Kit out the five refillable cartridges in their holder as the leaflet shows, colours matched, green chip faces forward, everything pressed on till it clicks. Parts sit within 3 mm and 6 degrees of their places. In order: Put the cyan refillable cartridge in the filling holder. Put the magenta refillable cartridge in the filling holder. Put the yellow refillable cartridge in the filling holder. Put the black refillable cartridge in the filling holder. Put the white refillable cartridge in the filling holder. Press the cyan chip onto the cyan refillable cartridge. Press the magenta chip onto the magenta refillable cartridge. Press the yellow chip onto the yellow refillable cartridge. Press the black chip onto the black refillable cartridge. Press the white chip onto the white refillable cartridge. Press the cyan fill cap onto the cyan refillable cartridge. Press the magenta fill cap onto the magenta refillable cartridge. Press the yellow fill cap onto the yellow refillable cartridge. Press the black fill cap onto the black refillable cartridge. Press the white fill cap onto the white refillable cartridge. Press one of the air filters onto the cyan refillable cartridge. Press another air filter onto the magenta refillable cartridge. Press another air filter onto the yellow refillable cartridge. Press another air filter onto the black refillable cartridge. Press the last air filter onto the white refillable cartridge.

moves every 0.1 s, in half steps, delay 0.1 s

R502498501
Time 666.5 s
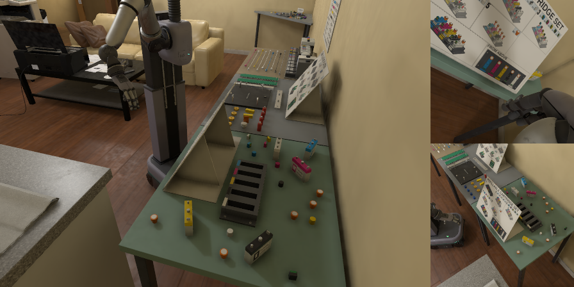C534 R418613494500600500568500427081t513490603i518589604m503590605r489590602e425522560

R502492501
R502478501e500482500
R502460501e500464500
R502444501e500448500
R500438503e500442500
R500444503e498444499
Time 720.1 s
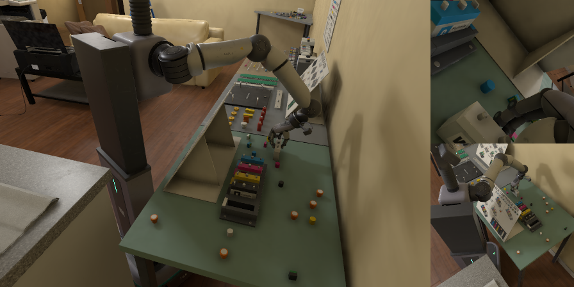C534 R568647471500600500404500530018t512522604i520551606m505552605r492534554e538554482

Ri498487496m499492497
Rt502520494r500500498
Rr500500498
hold
R497494499r500500498
R499476494500506500500
R499454487500516500500t503520494r500500498
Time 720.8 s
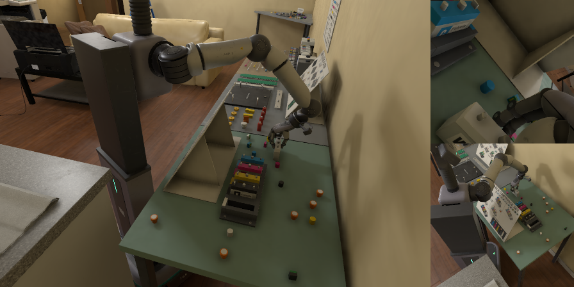C534 R568647471500600500404500530017t512522604i521551606m505552605r492534550e538554482

R501446470500536500500
R504450454500558500500
R506462440500574500500r500501499e504464434
R504470434500582500500e503468427
R503478432500584500500e500470427
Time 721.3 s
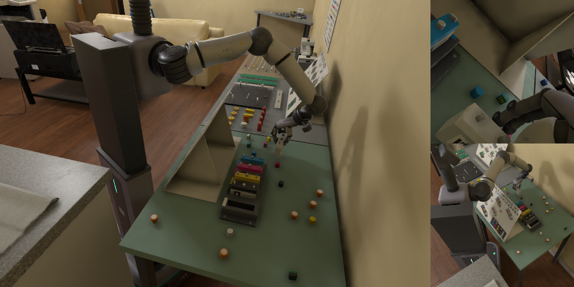C534 R569638465500600500416500554017t512522605i521551606m505552605r492534548e538547476

R500482434500586500500
R498484435500586500500m500492496r500501499
R496486436500588500500
R495486437502588499500
R493488438500586500500
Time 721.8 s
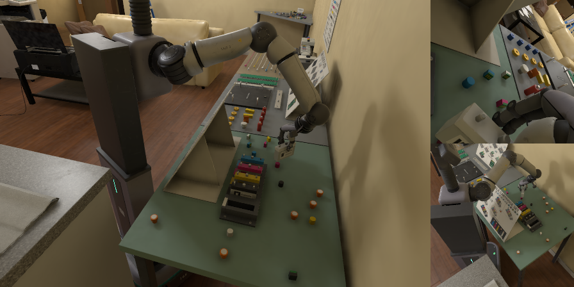C534 R569635451500600500461500592017t512522605i521551606m505552605r492536547e538541463

R491488439500586500500t504521494
R489486440500586500500
R486486442500586500500e481468465
R484486442499586498500
R481486444499586498500
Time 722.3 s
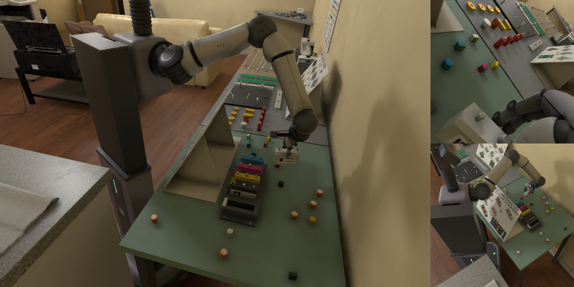C534 R568632438500600500521500598017t512522605i521551606m505552605r492536547e535535455

R479486445500586500500
R477486446500586500500
R475486447500586500500
R474488448500588500500
R472488449500588500500t505521493
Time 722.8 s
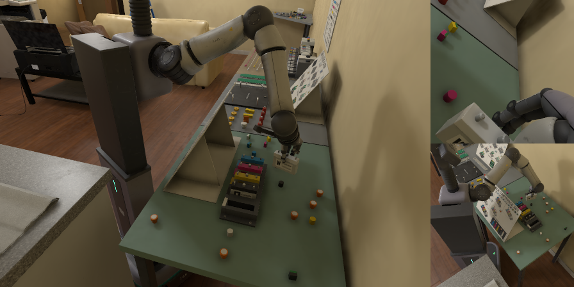C534 R564630427500600500573500569017t512522605i521551606m505552605r492536547e531529452

R471486452498586501500e483472502
R468486454498586501500
R466486455498586501500i496487495
R461486455500586500500
R460486456500586500500
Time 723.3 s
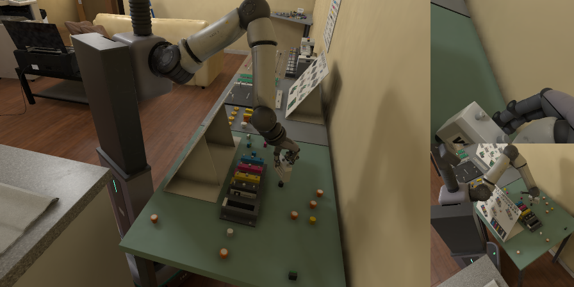C534 R559628417500600500599500514017t513522605i521551606m505552605r492536547e528524453

R458486457500588500500
R457486460498588501500
R455486461497586499500t502520494m500494498
R452488463497586499500
R450488464500586500500
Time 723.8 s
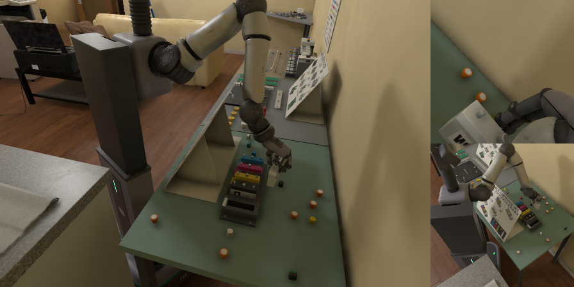C534 R551625408500600500589500455017t514522605i519552606m505552604r492536547e526520458

R448488465500586500500
R447486466500586500500t501520493i499486495
R445486467498588501500
R444486469498588501500
R441488471498588501500
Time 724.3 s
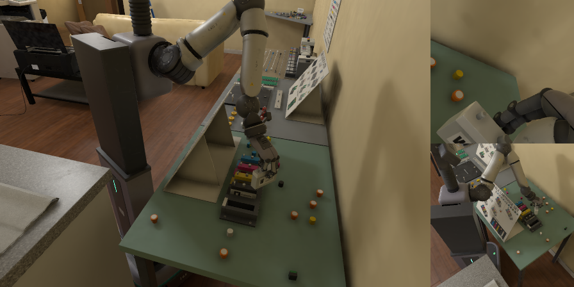C534 R540623400500600500548500412017t513522605i520551606m505552605r492536547e525519463

R439490472500586500500
R436496471500586500500
R437506473500582500500t503520494m499492496
R447530479498566501500
R463554486498548501500
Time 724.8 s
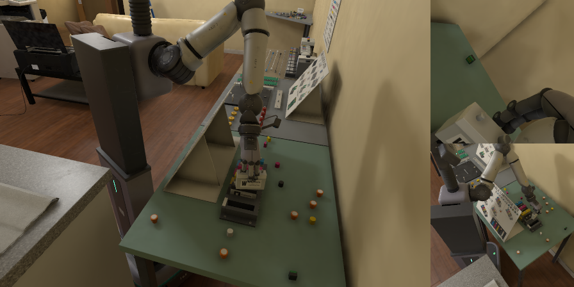C534 R528622394500600500489500401017t512523604i521551606m505552605r492536547e527521465

R478574494498528501500
R487580498
R493560499
R496534500
hold
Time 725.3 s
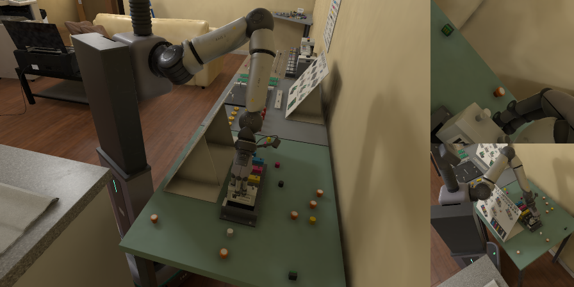C534 R524635392500600499468499405017t512522605i521551606m505552605r492536547e534533462

hold
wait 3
R499498503
R500498504
hold
hold
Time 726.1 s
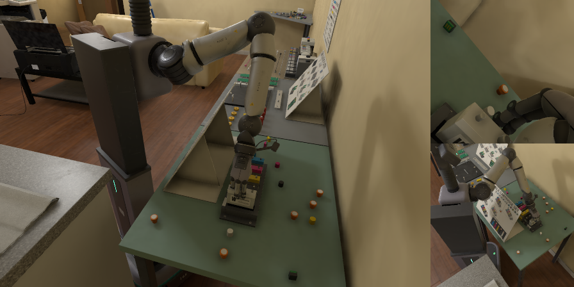C534 R523637392500600499468499405017t512522605i521551606m505552605r492536547e535535461

hold
hold
R498502501501502497500
R497506499501504493500
R497512499
R497516499
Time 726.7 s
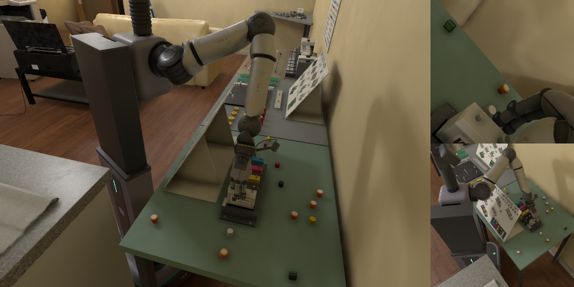C534 R524637392501600500467500405017t512522605i521551606m505552605r492536547e535535461

R498520501
R498524501
R498524501t504521493m500493497
R498524501
R498520501
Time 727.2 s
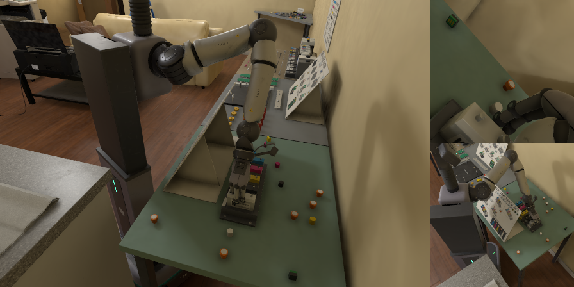C534 R524642392503600500466501406017t512522605i521551606m505552605r492536547e537539459

R499516503
hold
R499504503
hold
hold
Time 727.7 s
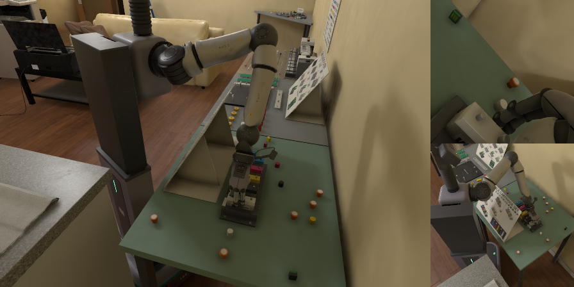C534 R524645392503600500466501406017t513522605i521551606m505552605r492536547e538542459

R498496501t503516496i498490497m500495498
R498494501t501505499i499496499m500498499
R498490501t500499500i500501500m500501500
R498486501t500498500i500502500m500502500
R498480501t500497500i500503500m500503500
R498474501t500496500i500504500m500504500
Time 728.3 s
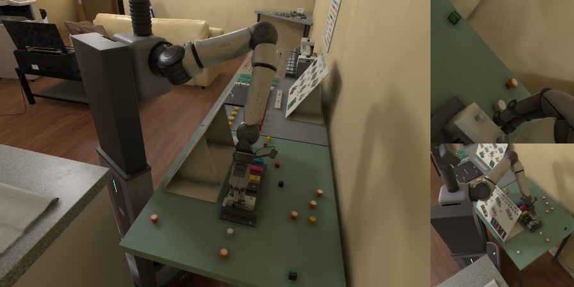C534 R523643392503600500466501406021t512520605i521553606m506554605r492536547e537541459

R501466502t500490500i499514499m500512500r500499504
R499462503t500492500
R498464501t500496500i499509499r500499504
R498468501r500499505
hold
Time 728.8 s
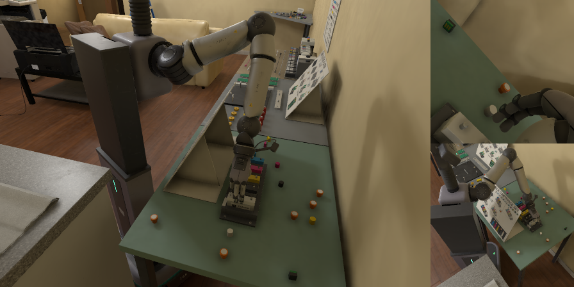C534 R524637392503600500466501406042t512511605i520567605m506566605r492534551e535535460

Rr500500503
Rr500500502
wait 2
Ri500501500
Rt500495500i498506501m499492497
Rt500487501i496514501m498476482
Rt500481499i495516499m499472466
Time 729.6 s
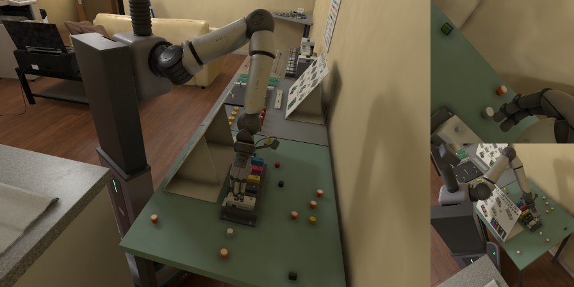C534 R524635392503600500466501406043t512511605i520569606m506565604r492534556e534533460

Rt501483498i495515497m501482467
Rm501493479
Rm500499490
Rm500499494
Rt500499500
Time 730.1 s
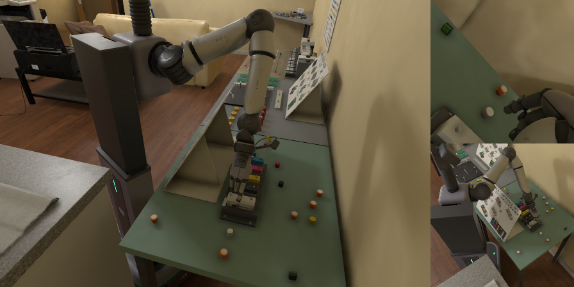C534 R524635392503600500466501406060t513490604i513589604m505537566r492534556e534533460

hold
hold
hold
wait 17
R504494532500504500500t499504501i499495501
R510492563500508500500t499512501i499484501
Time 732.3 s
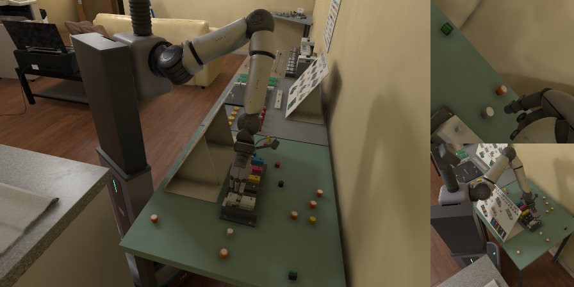C534 R524635392503600500466501406061t513490603i513589604m505537562r492534556e534533460

R519492604500512500500t500513501i500483501
R523496633501514502500i500486500
R526498650501516502500t500505499i500489500e464496634
R525500657501518502500t500504498i500494500e454496631
R526500659501518502500t500509499i500495500e443496623
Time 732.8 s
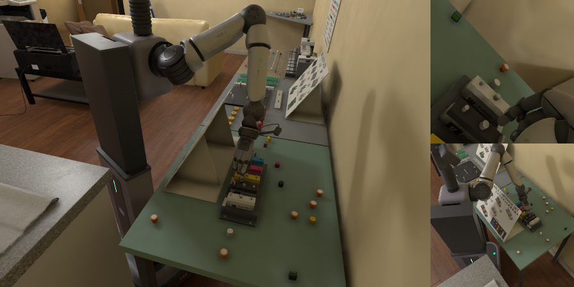C534 R528635415503600500458501409035t513504605i512567605m505537562r492534556e531532480

R526500659501518502500t500507500i500500501e437498613
R527500661501518502500i500493500r500500499e433500599
R528500663501518502500t500502500i500499500r499500500
R527500661502518503500i500498500
R527500661502518503500t501509499i501494499m500500499r500500499
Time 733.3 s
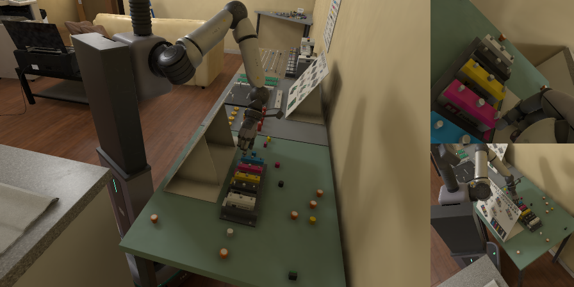C534 R534635447502600499447500415025t513512604i513562605m505536562r491534555e519532503

R528502663501518502500t500503500i500501500m501500500r501500500
R529506660503518501500m500500501e469508531
R525520644503516501500m500500501r500500501e489514517
R521538621503514501500
R514558579
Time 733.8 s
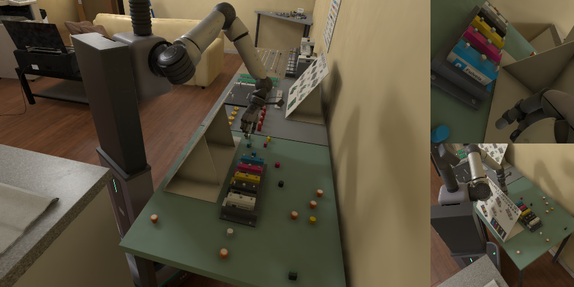C534 R539637477500600499437500422022t513515604i513563605m505536563r492534555e510534513

R508570544
R503554517
R500532504
hold
R498502501
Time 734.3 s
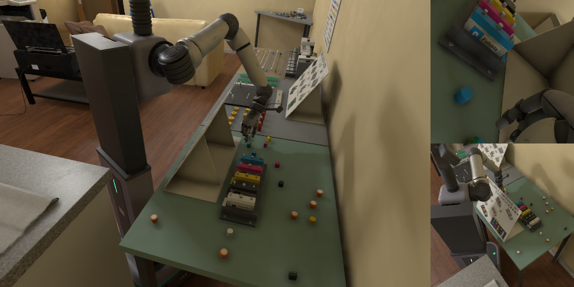C534 R541647485500600500435500424022t513515604i513564605m505536563r492534556e513543515

hold
hold
R498508501500502500500t500505500i500495500
R497516499
R497526499500504500500t500505500i500495500
R497528499t500504500i500495500
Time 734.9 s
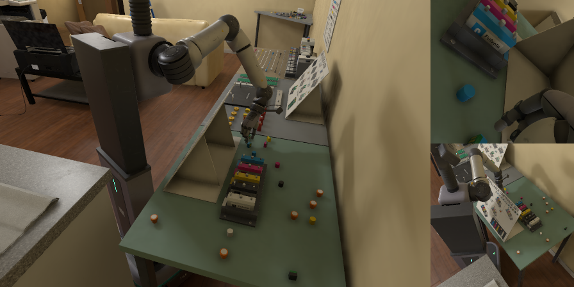C534 R541649485500600500435500424018t513518604i513560605m505536563r492534556e513544515

R497526499t500504500i500495500
R497522499t500504500i500495500
R498514501t499504500i500495500
Rt499504500i500495500
Rt500504500i501494500
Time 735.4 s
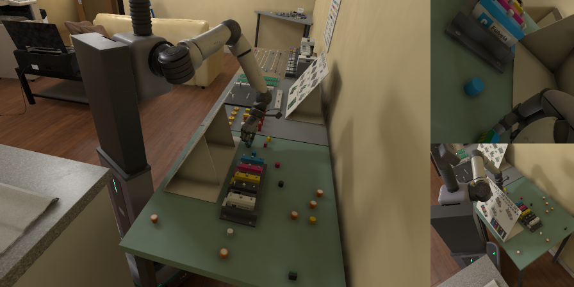C534 R541654485500600500434500425008t513524604i513553606m505536563r492534556e515548515

Rt501502499i501496499
Rt501507498i501492497m500500498r500500498
Rt501512496i501488495m500500497
Rt501513496r500500497
Rt501514496i502488496m500500497
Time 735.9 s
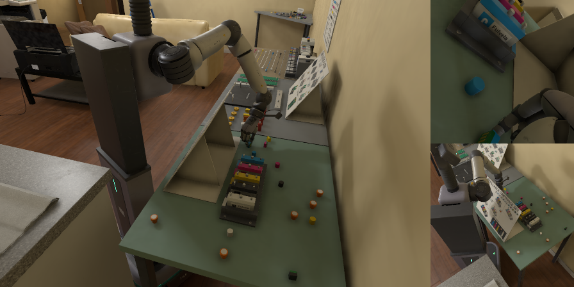C534 R541654485500600500434500425006t513525604i513551605m505537560r492534554e515549515

Rm500500497r500500498
Rr500500498
Rm500500497r500500498
hold
Rm500500497r500500498
hold
R497500499
Rm500501498r500501498
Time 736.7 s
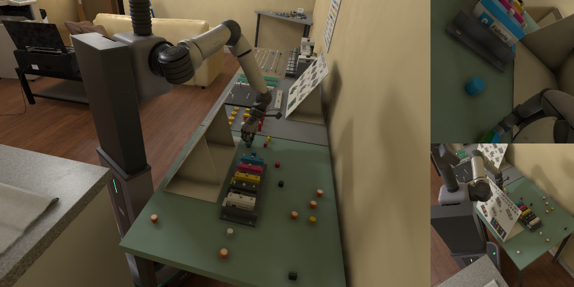C534 R541654485500600500434500425006t513525604i513551605m505537555r492534550e515549515

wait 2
R506476494500492500500t502515496i503486495r500501499
R517454486500482500500t502515495i503485494
R539444471499460498500r500501499
R559448458499440498500t502515495
R570458450500424500500
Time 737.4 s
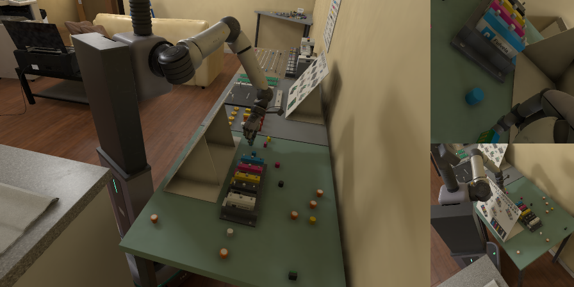C534 R543650483500600500438500421006t513526604i514551605m505538553r492536547e514545515

R572466449500416500500
R568474449500412500500
R561478450497412499500
R553480450497412499500
R546480452499412498500
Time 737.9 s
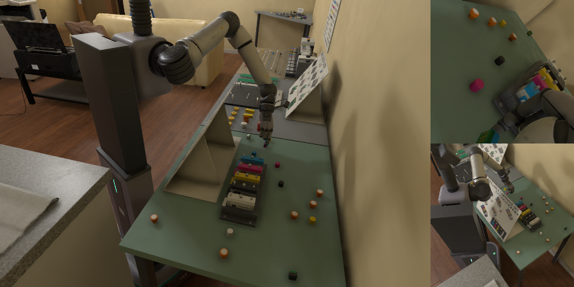C534 R556643473500600501487501401006t513526604i514551605m505538553r492536547e514541514

R537480455500412500500
R531480458500412500500
R522482461500412500500
R515482462499414498500
R507482464501414497500e517496481
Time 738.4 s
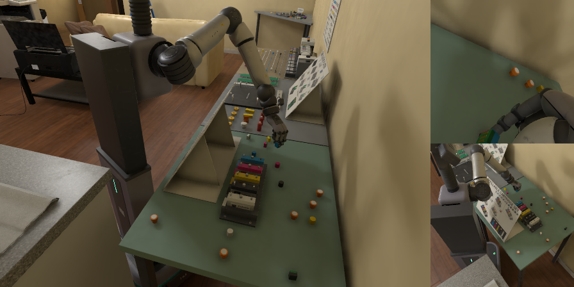C534 R566639463499600500552500415006t513526604i514551605m505538553r492536546e515537510

R501480465501412497500e521500479
R493482467500412500500t503516495e525508479
R485482469500412500500e529512475
R477482471500414500500e534516470
R471480473502414499500e539518463
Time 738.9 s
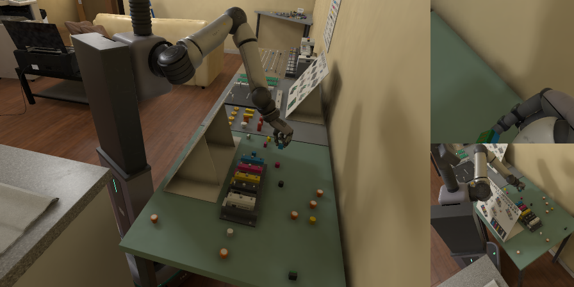C534 R567636455500600499592500460006t513526604i514551605m505538553r492536546e520537506

R463480475502412499500
R457480476502412499500
R449482478503412501500
R444482481503414501500
R436482483503414501500
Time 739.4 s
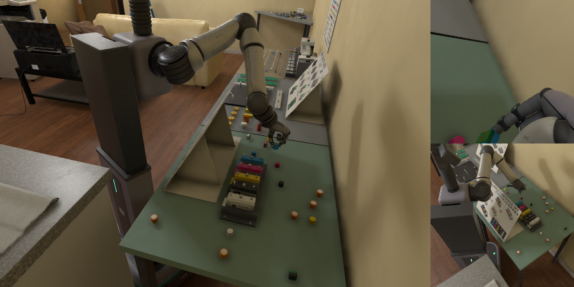C534 R560632450500600500598500520006t514526604i514551605m505538553r492536546e527541498

R430482484500414500500t503516495i501486495
R421482485500412500500
R415484487500412500500e525540466
R407492490503414501500e524540469
R406500491503418501500e521522463
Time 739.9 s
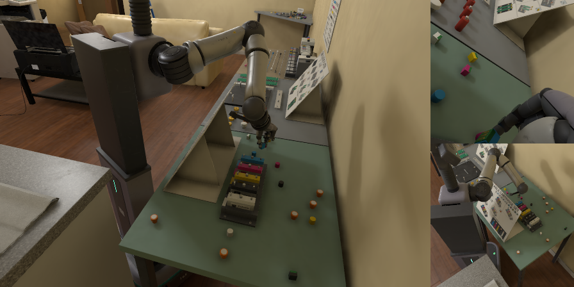C534 R546629447500600499569500573006t515526604i513551605m505538553r492536546e533546489

R419516494503432501500t500515495e518518463
R441530496500450500500
R465528499500470500500
hold
hold
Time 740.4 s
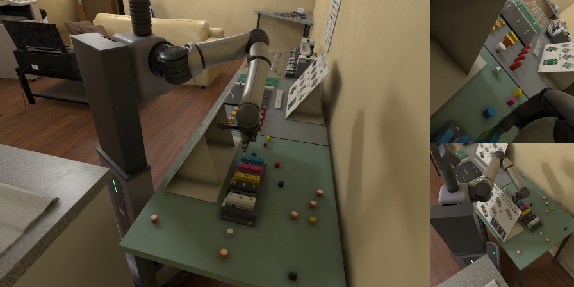C534 R531632445500600500531500595006t515526604i513551605m505538553r492536546e537551484

hold
hold
hold
R498500501500494500500t499515495i503485494
R500502500499486498500
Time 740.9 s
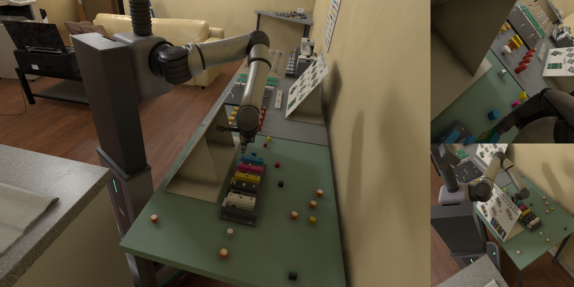C534 R531633445500600500529500596006t515526604i513551605m505538553r492536546e537551483

R500504500501482497500
R500506500501482497500
R500508500
R500510500
R498512501
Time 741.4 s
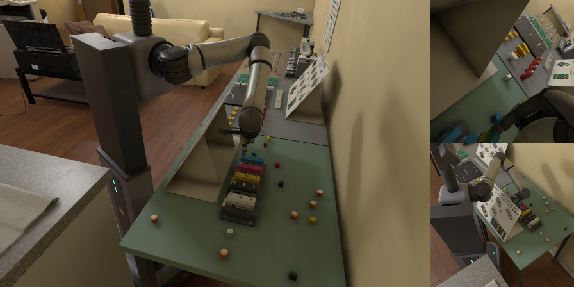C534 R531634445501600501520499598006t513526604i514551605m505538553r492536546e537553483

R498512501
hold
hold
hold
R498500501
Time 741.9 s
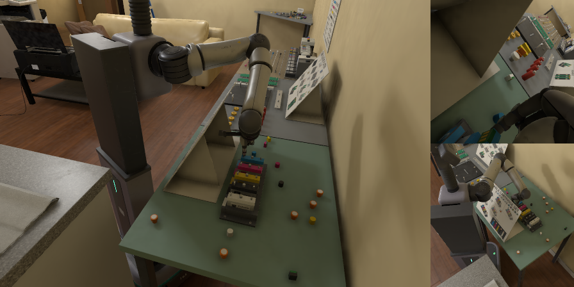C534 R531636445502600501519499598006t513526604i514551605m505538553r492536546e538554482

R498496501
R498492501
R498490501
R498488501t503514495
R499486503
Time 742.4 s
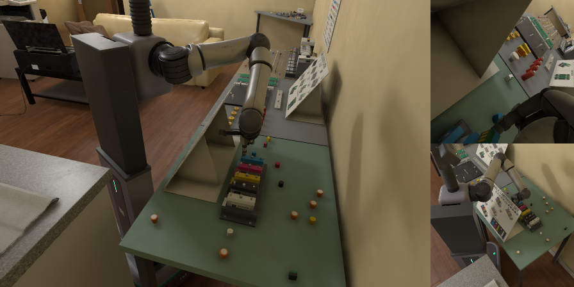C534 R531635445501600501519499598006t513526604i514551605m505538553r492536546e538553483

hold
hold
hold
hold
R498500501500506500500
R499500498500514500500
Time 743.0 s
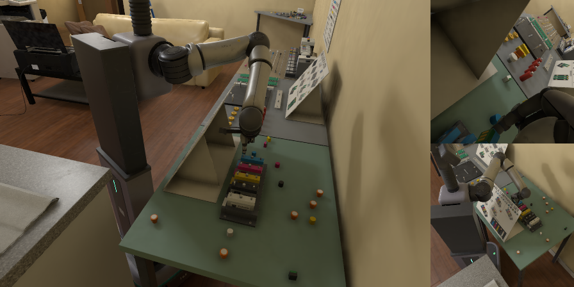C534 R531634445501600501519499598006t514526604i514551605m505538553r492536546e537552483

R499504498500518500500
R500506500500518500500
R498506501
R498508501
R498508501
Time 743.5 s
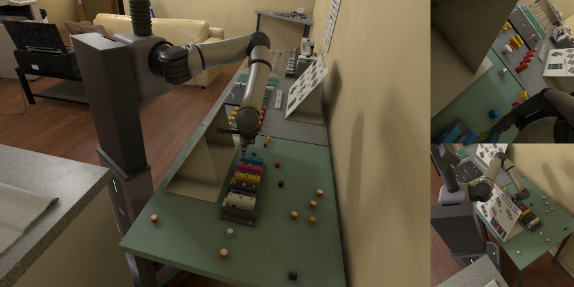C534 R531635445501600501529499596006t514526604i514551605m505538553r492536546e538552482

R498510501
hold
R498504501
hold
hold
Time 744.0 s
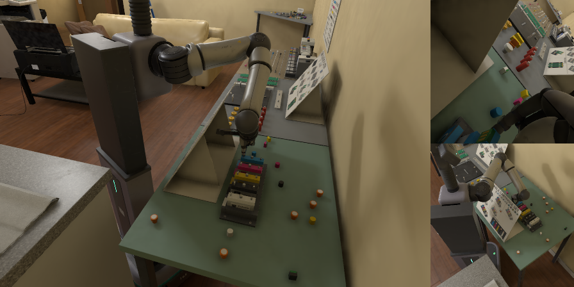C534 R531636445501600501529499596006t514526604i514551605m505538553r492536546e538553481

R498508501t502516495i502483494
R500516500
R500520500t502517494
R500524500
hold
